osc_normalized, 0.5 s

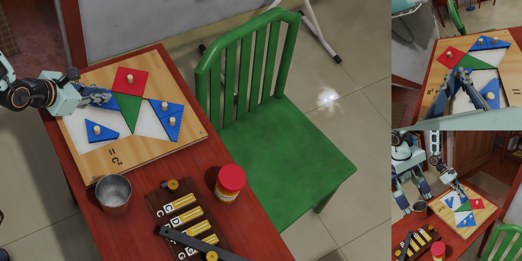R 550 80 56, 74 10 -66, 14 -99 0, 14. Camera 307 -559 1057, 35 37 -86, 84 -53 11

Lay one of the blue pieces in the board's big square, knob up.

[0.004, -0.001, -0.054, 0.000, 0.000, 0.000, 1.00]
